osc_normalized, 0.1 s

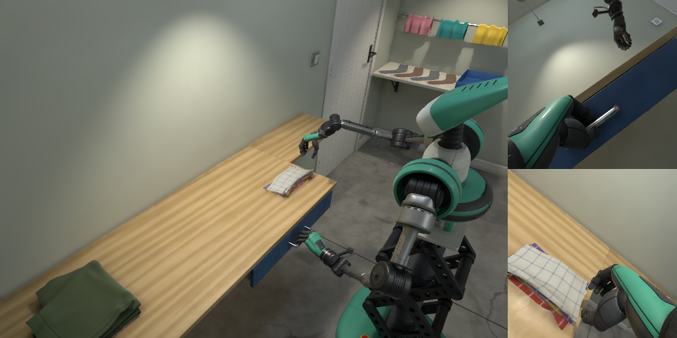R 619 -126 976, -1 8 -100, 100 5 -1, 36, tips 15 21 124, 21 72 125, 4 73 125, -12 73 121, -28 75 109. L 434 206 772, 80 -20 -57, -55 15 -82, 0, tips 17 -43 123, 23 -55 126, 5 -49 123, -13 -49 122, -28 -52 109. Base. Camera -80 1282 1924, 49 -67 -56, -80 -60 1

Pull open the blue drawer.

[0.000, 0.000, 0.000, 0.000, 0.000, 0.000, 0.24, 0.000, 0.000, 0.000, 0.000, 0.000, 0.000, 0.000, 0.000, 0.000, 0.000, 0.000, 0.000, 0.000, 0.000, 0.000, -0.036, -0.001, 0.000, 0.000, 0.000, 0.000, 1.00, 0.000, 0.000, 0.000, 0.000, 0.000, 0.000, 0.000, 0.000, 0.000, 0.000, 0.000, 0.000, 0.000, 0.000, 0.000, 0.000, 0.000, 0.000]
